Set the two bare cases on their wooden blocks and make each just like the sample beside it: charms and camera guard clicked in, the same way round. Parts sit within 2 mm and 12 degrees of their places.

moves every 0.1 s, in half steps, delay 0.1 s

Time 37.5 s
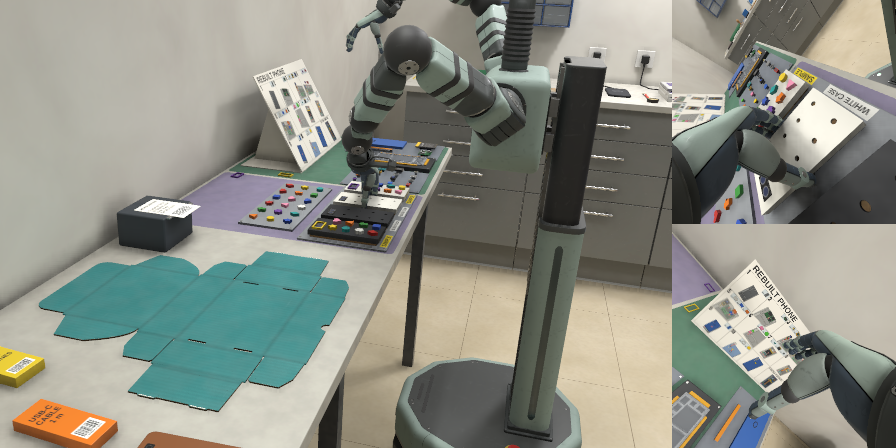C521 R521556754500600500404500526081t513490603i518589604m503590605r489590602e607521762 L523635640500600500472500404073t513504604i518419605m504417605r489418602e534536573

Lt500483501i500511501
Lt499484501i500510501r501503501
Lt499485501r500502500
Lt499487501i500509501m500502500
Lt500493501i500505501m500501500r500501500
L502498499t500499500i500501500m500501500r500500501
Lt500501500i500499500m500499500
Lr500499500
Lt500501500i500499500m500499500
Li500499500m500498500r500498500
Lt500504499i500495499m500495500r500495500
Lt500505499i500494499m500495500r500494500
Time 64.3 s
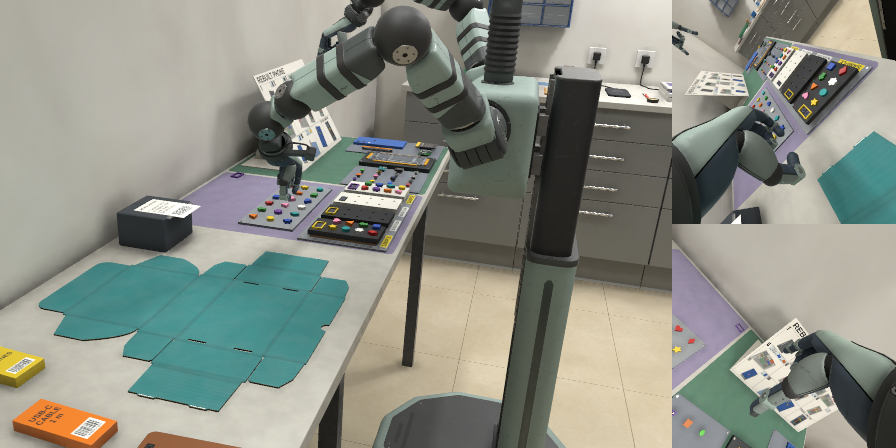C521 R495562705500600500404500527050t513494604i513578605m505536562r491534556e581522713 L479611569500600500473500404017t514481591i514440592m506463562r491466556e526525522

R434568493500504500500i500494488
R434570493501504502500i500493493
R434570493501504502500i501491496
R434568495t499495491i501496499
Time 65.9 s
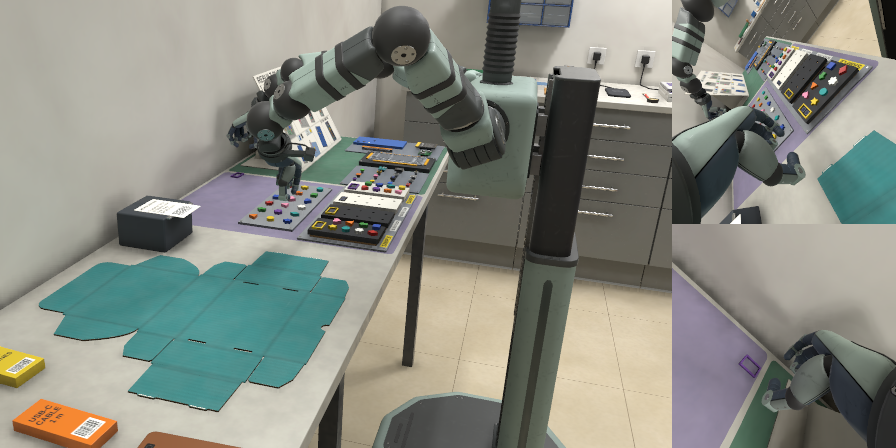C521 R436623700501600500407501537020t514517591i514562592m505537563r491534556e526562684 L479611569500600500473500404017t514481591i514440592m506463562r491466556e526525521

R492546500
R498544501
R502540501
R505532503
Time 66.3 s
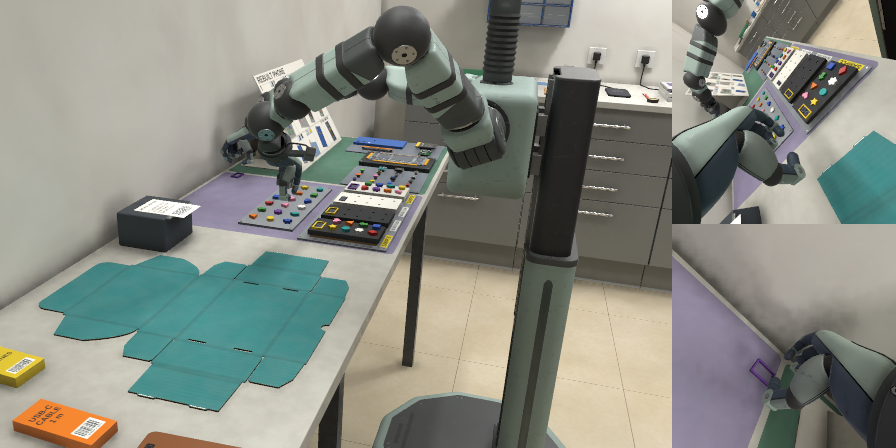C521 R433634699501600500407500538019t514517591i514562592m505537563r491534556e524571680 L479611569500600500473500404017t514481591i514440592m506463562r491466556e526525521

R507516502
hold
R506496500
hold
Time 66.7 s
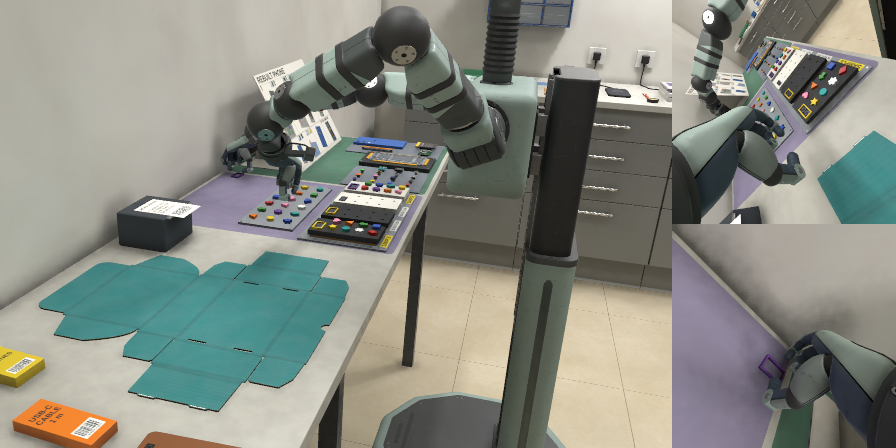C521 R433637700500600500407500538019t514517591i514562592m505537563r491534556e524573680 L479611569500600500473500404017t514481591i514440592m506463562r491466556e526525521

hold
hold
R503508503500496500500e499526488
R503518503500492500500e499536488
R504520501e499530490
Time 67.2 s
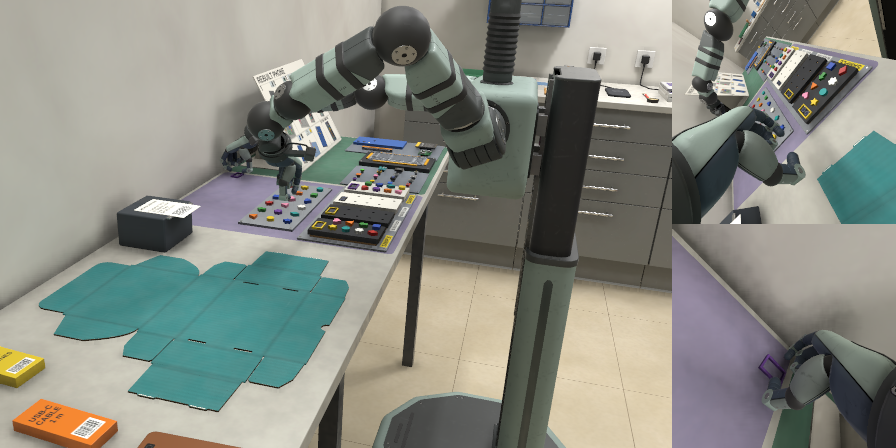C521 R432639700501600500406500535019t514517591i514562591m505537563r491534556e524576679 L479611569500600500473500404017t514481591i514440592m506463562r491466556e526525521

R504512501e500520492
R506508500e503514495
Re501510498
R508506500498500501500e500508500
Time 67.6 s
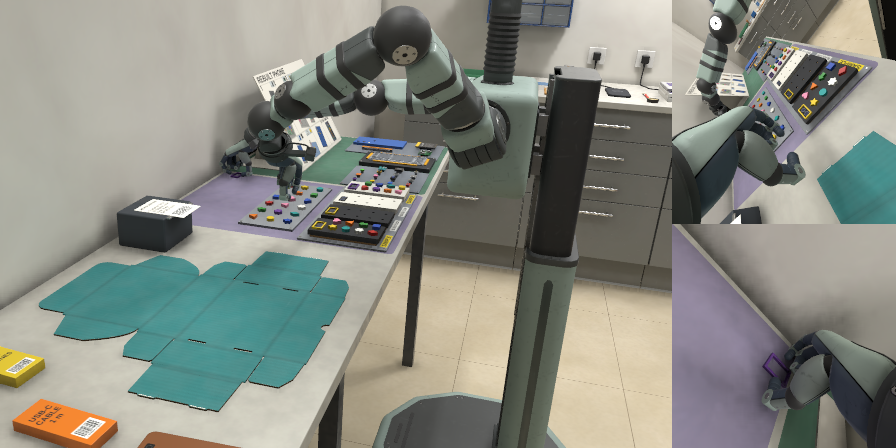C521 R432640700500600500406500534019t514517590i514561591m505537563r491534556e524578678 L479611569500600500473500404017t514481591i514440592m506463562r491466556e526525521

hold
Rt500499500i500501501
Rt499499500
hold
Ri499502502
Rt500501500i500500501
R510506497t501504500i501496501
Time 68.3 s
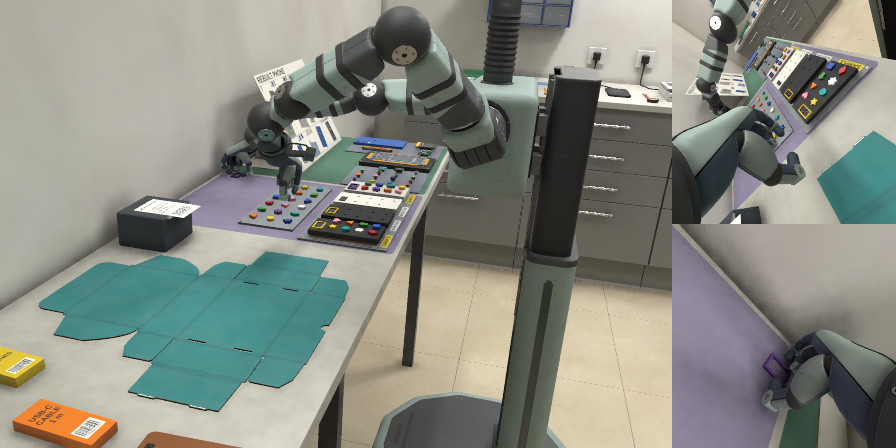C521 R432640700499600500406499534019t513517590i514561591m505537563r491534556e524578679 L479611569500600500473500404017t514481591i514440592m506463562r491466556e526525521

hold
R510506497t501504501
Ri500496501
Rt500503501i500496501
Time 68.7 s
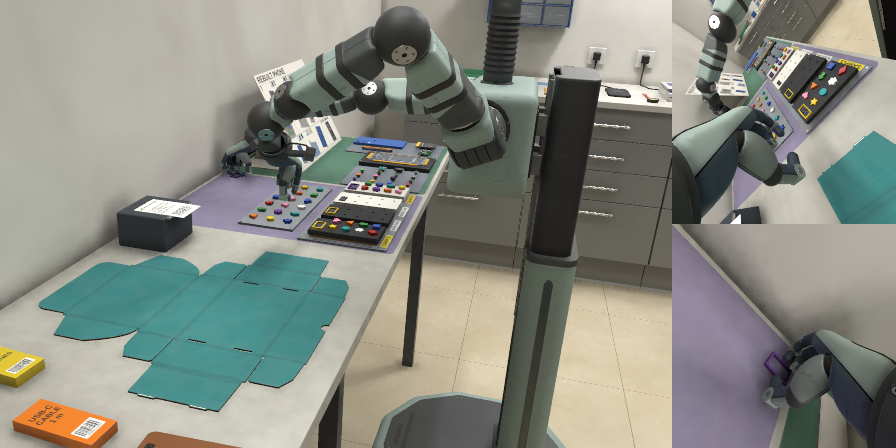C521 R432640700499600500406499534014t514520590i515558591m505537563r491534556e524578679 L479611569500600500473500404017t514481591i514440592m506463562r491466556e526525521

Rt500503500i500496501
Rt500503500i500495501
Rt500500499i500499499m500500499r500500499
Rt500502498i500497498m500500497r500500497
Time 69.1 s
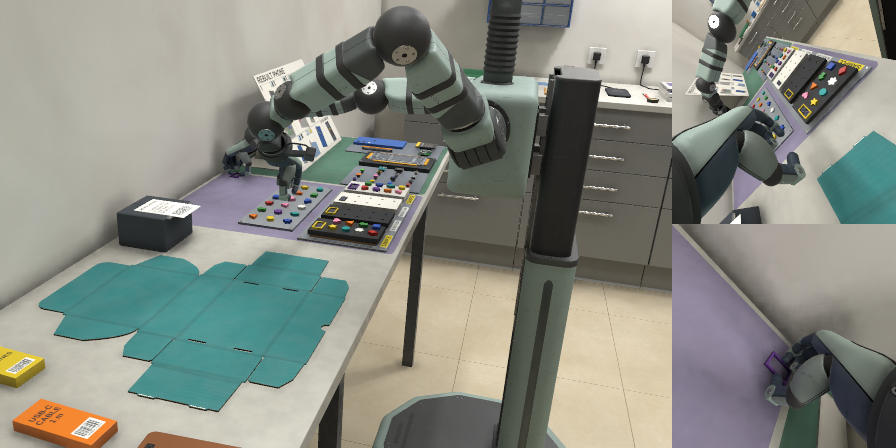C521 R432640700499600500406499534011t514522591i515554592m505536563r491534556e524577679 L479611569500600500473500404017t514481591i514440592m506463562r491466556e526525521

hold
Rt501503499i501496499m500500497
Rm500500497r500500498
hold
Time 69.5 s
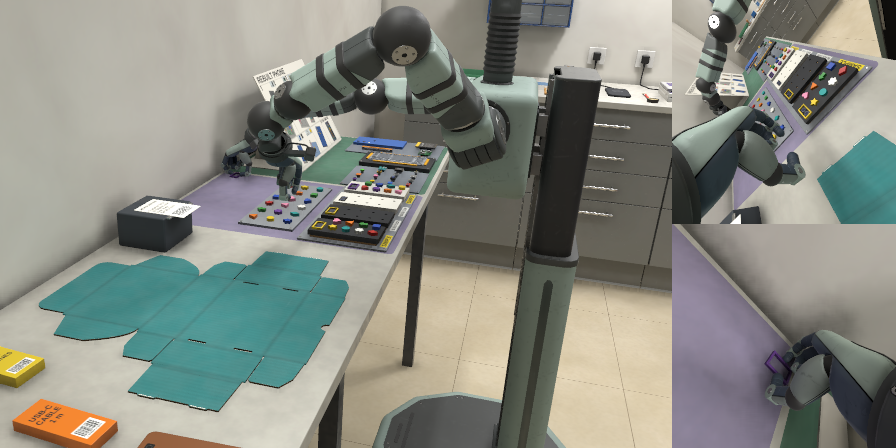C521 R432640700499600500406499534010t514523590i515555590m505537559r491534553e524577679 L479611569500600500473500404017t514481591i514440592m506463562r491466556e526525521

hold
R508496500m500500497r500500498
R508482500
R506458500
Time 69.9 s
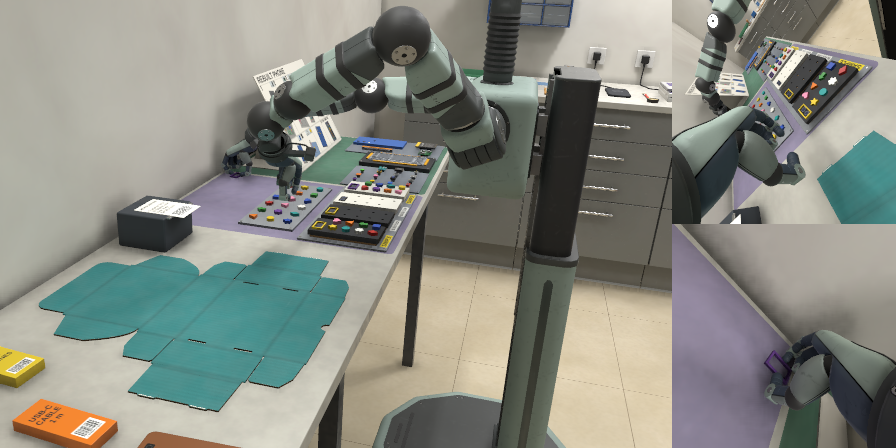C521 R432640700500600500406500534010t515523590i515554591m505537556r491534551e524577680 L479611569500600500473500404017t514481591i514440592m506463562r491466556e526525521

R508438500m500501499r500501498
R518422497
R533422493
R555440487500498500500
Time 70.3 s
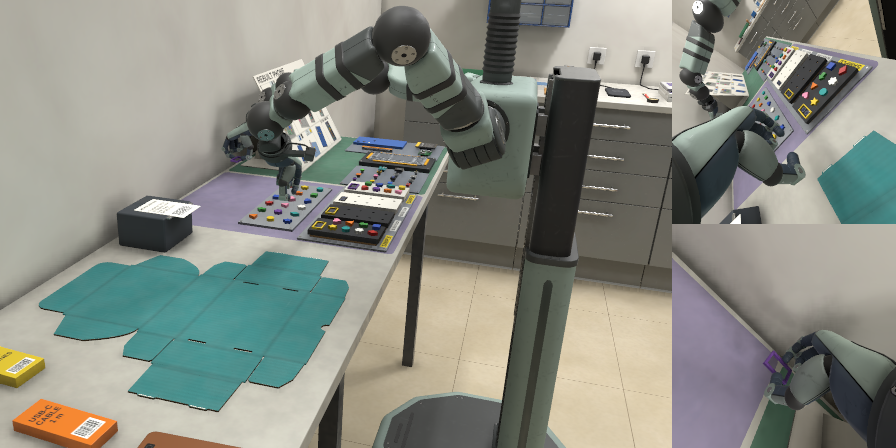C521 R434626699500600500406500534010t515523590i515555591m505537554r491535549e526565684 L479611569500600500473500404017t514481591i514440592m506463562r491466556e526525521

R571464479e546440568
R581476472499496498500
R591482469
R597486467498496499500
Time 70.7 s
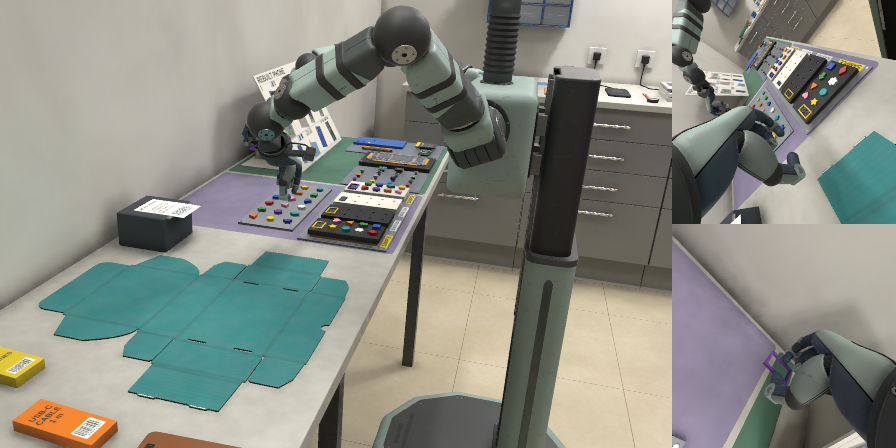C521 R450618694500600500405499533010t515523590i515555591m505538554r491535549e536550699 L479611569500600500473500404017t514481591i514440592m506463562r491466556e526525521

R598486465498496501500
R596486465500496500500
R595486468499496498500e544482532
R597488467499496498500
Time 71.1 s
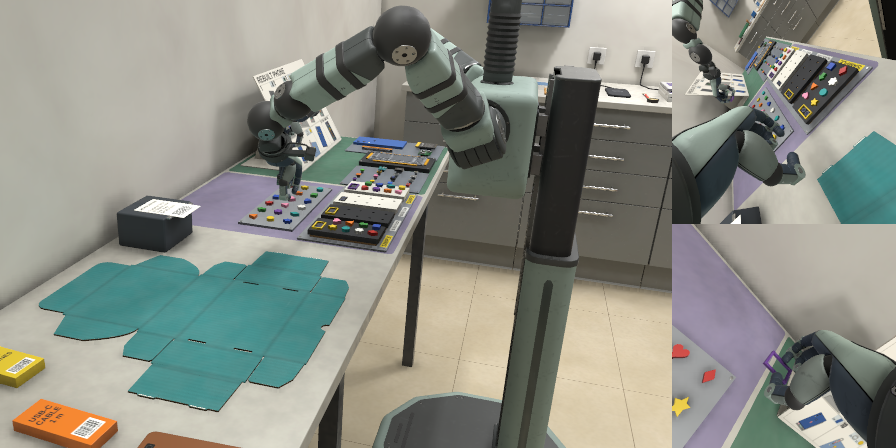C521 R473615686499600500405499530010t515523590i515555591m505538554r491535549e552541711 L479611569500600500473500404017t514481591i514440592m506463562r491466556e526525521

R597486467499496498500
R595486468499496498500
R591486469
R578488473499498498500
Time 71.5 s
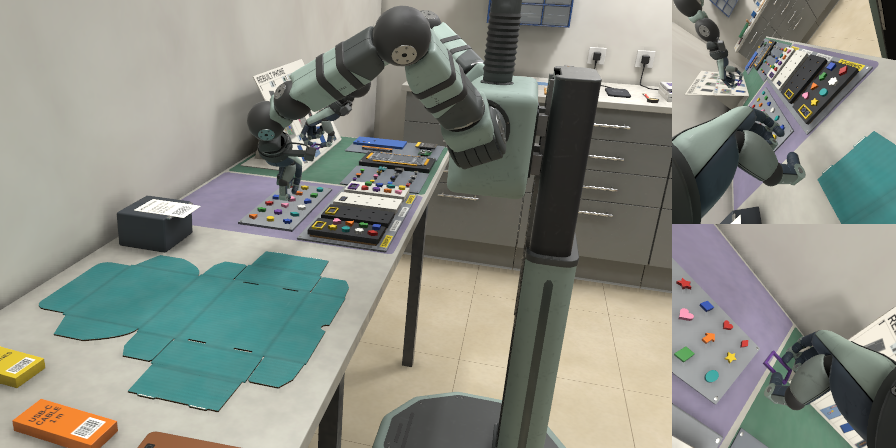C521 R492612680499600500404499528010t515523590i515555591m505538554r491535549e559537715 L479611569500600500473500404017t514481591i514440592m506463562r491466556e526525521

R559492480499498498500
R536496488
R515498496e504504505
Rt499502499
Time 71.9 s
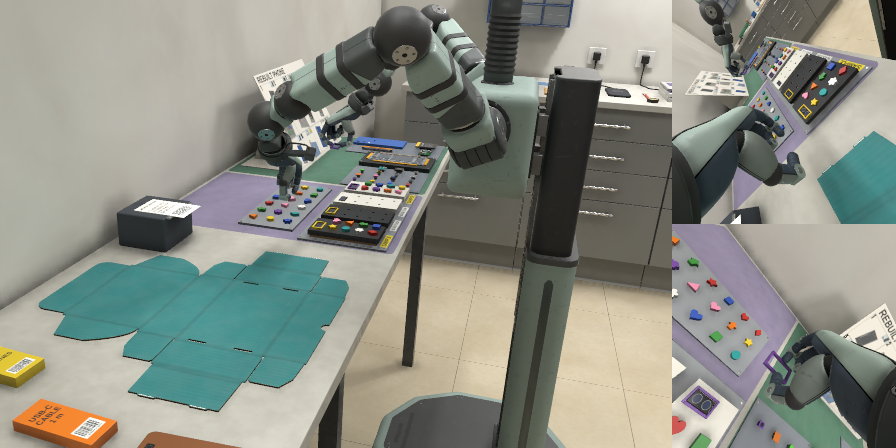C521 R503611677500600500404500527010t515523590i515555591m505538554r491535549e564534716 L479611569500600500473500404017t514481591i514440592m506463562r491466556e526525522

hold
hold
hold
R502498499
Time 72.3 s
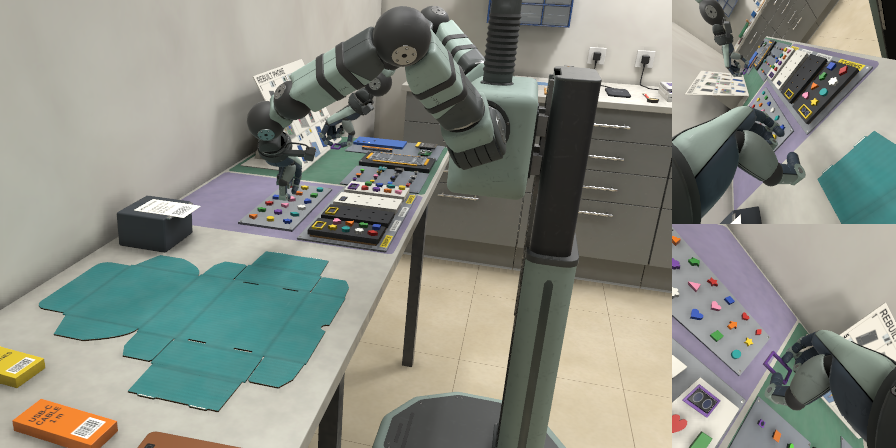C521 R503611677500600500404500527010t514523590i515555591m505538554r491535549e564534716 L479611569500600500473500404017t514481591i514440592m506463562r491466556e526525521

R504496499
hold
hold
hold
B495500500
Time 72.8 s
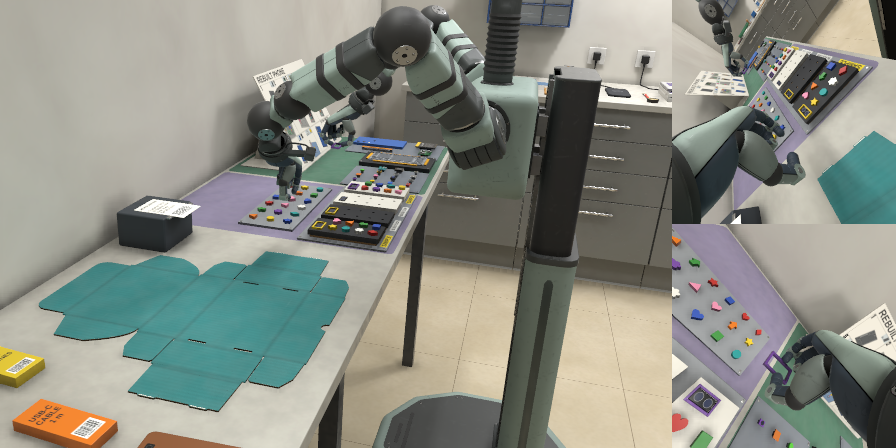C521 R503611677500600500404500527010t514523590i515555591m505538554r491535549e564534716 L479611569500600500473500404017t514481591i514440592m506463562r491466556e526525521

B482500499
B469501498
B464501498
B471501498
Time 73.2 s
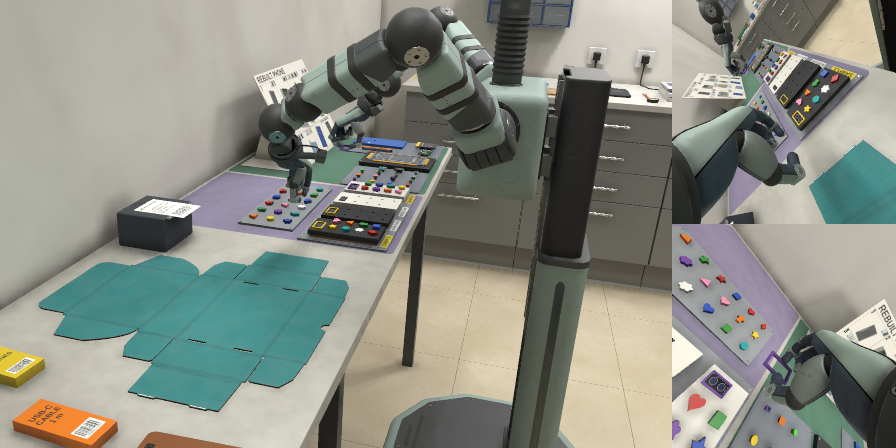C521 R511611675501600500404501528010t514523590i515555591m505538554r491535549e571534714 L487611567500600500473500404017t514481591i514440592m506463562r491466556e533525519

R500500500 B486500499
hold
hold
hold
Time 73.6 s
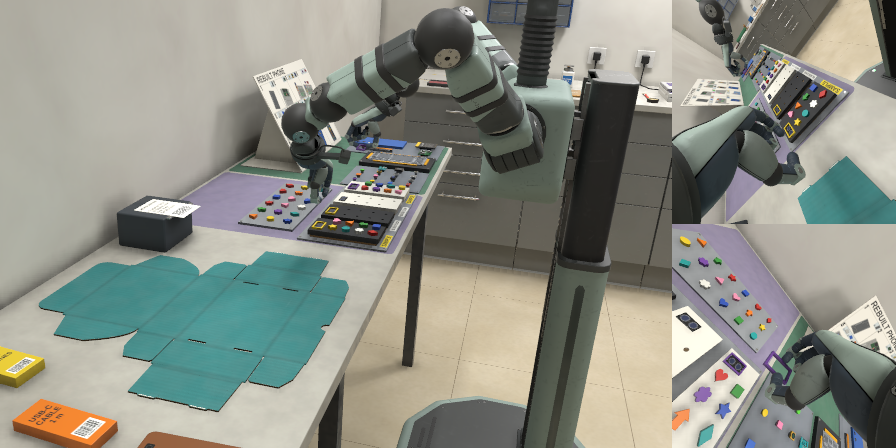C521 R517611673501600500404501528010t514523590i515555591m505538554r491535549e579534711 L492611566500600500473500404017t514481591i514440592m506463562r491466556e539525518

hold
hold
hold
hold
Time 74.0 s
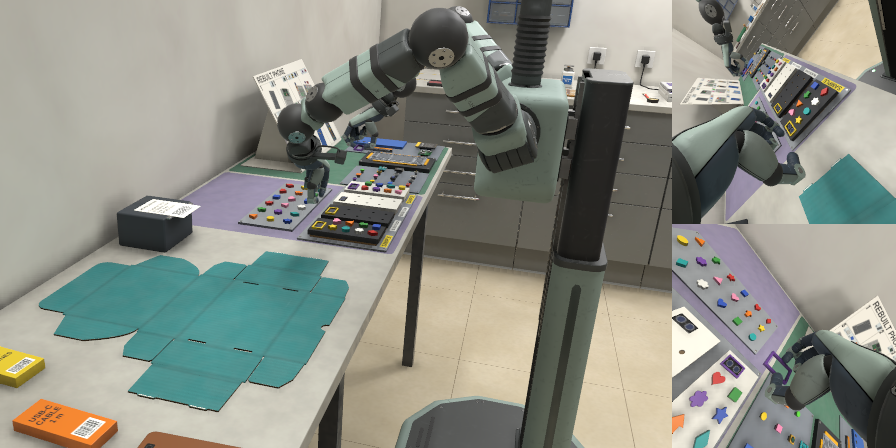C521 R518610673500600500404500528010t514523590i515555591m505538554r491535549e579534712 L493610565500600500473500404017t514481591i514440592m506463562r491466556e540525518

hold
hold
R500506484
R494516464
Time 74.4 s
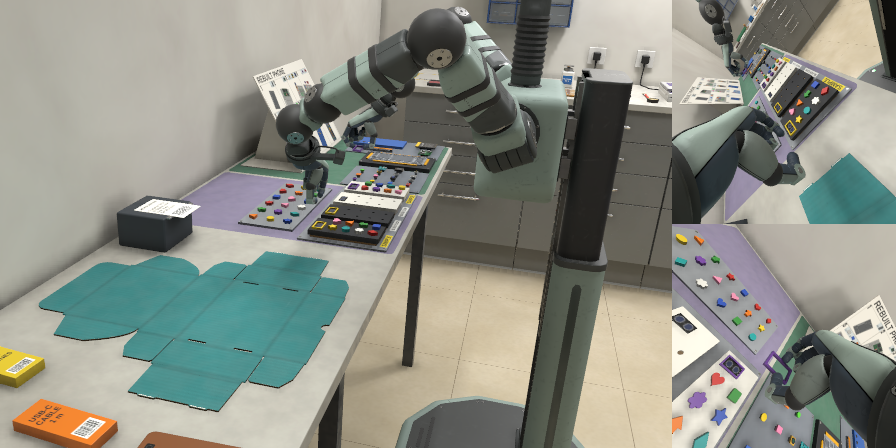C521 R517611673500600500404500528010t514523590i515555591m505538554r491535549e579534712 L492611566500600500473500404017t514481591i514440592m506463562r491466556e539525518

R487528446
R480536435
R478540427498500501500
R479540425498498501500
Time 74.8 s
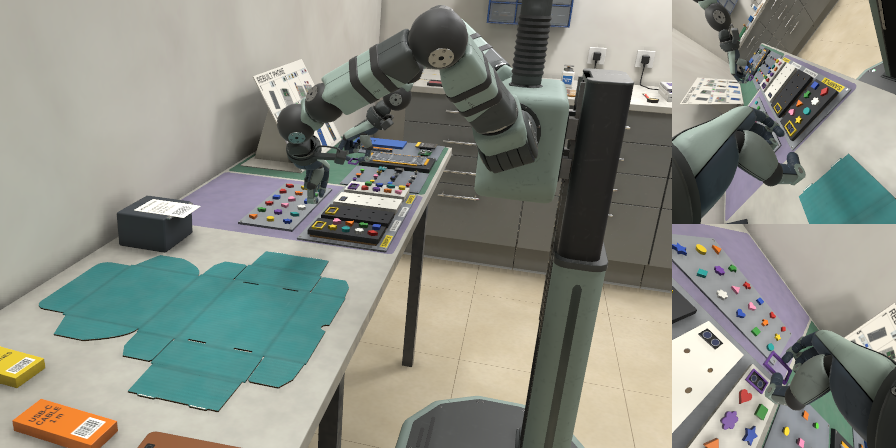C521 R512619658501600500404501528010t514523590i515555591m505538554r491535549e563533698 L492611565500600500473500404017t514481591i514440592m506463562r491466556e539525518

R481538426e436524433
R483538430
R485536446498500501500
R490530465
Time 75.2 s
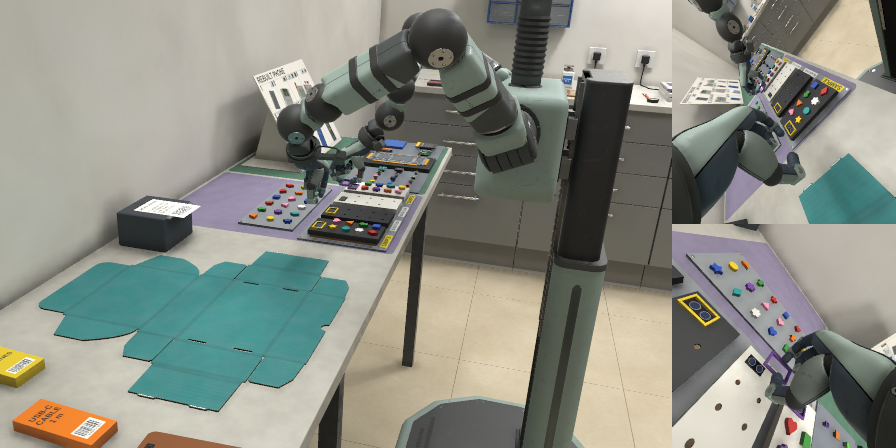C521 R508628643501600500404501527010t514523590i515555591m505538554r491535549e551538683 L492611565500600500473500404017t514481591i514440592m506463562r491466556e540525518

R498528484
R503524497
R502512501
R502504501
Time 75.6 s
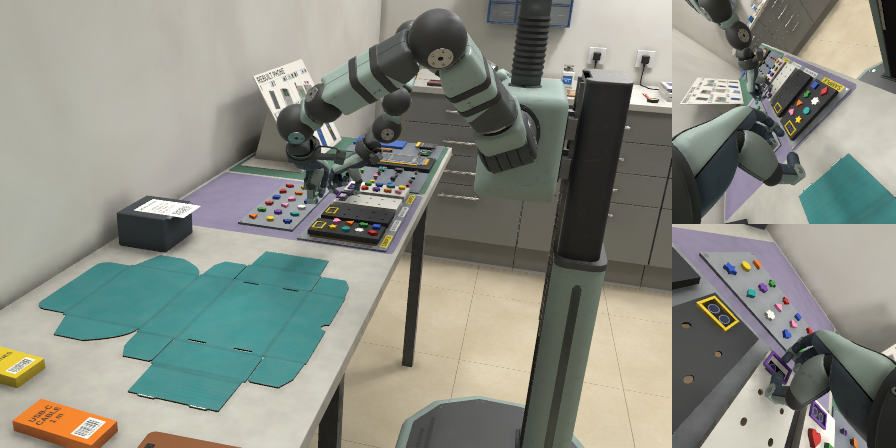C521 R507633641500600499404501527010t514523590i515555591m505538554r491535549e548541680 L493611565500600500473500404017t514481591i514440592m506463562r491466556e540525518

hold
hold
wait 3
R503498503
R504498505
